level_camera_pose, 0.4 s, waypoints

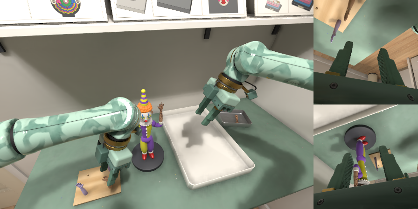R 157 318 349, -37 93 -3, 14 2 -99, 44. L -148 418 201, -31 92 -25, 63 0 -78, 42. Base. Camera 599, 0 61 79, 100 0 0
R539579337463593497514502401044 L463604300469592475563500422042 B500500500

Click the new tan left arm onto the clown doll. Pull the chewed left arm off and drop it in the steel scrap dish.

R522577340454589499504501400044 L463614303455589490520499402042
